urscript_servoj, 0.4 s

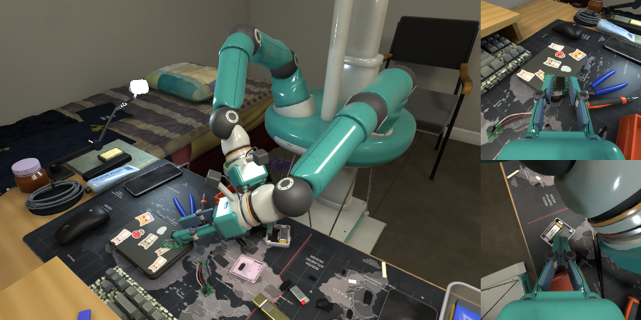R joints -17 64 66 34 33 99, 651 131 30, 25 68 -69, 93 -36 -1, 0. L joints 1 78 32 51 49 86, 783 16 41, 47 -77 -43, -86 -52 0, 29. Torso joints 407. Camera 1074 398 503, -66 -53 -54, -61 79 -2
servoj([-0.3034, 1.1180, 1.1512, 0.6020, 0.5673, 1.7297]) # right
rq_move(255) # right
servoj([0.0162, 1.3613, 0.5651, 0.8980, 0.8493, 1.4974]) # left
rq_move(178) # left
set_torso([0.407])

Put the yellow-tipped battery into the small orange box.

servoj([-0.3022, 1.1305, 1.1427, 0.5923, 0.5652, 1.7345]) # right
servoj([0.0095, 1.2933, 0.5612, 0.7996, 0.9137, 1.5272]) # left
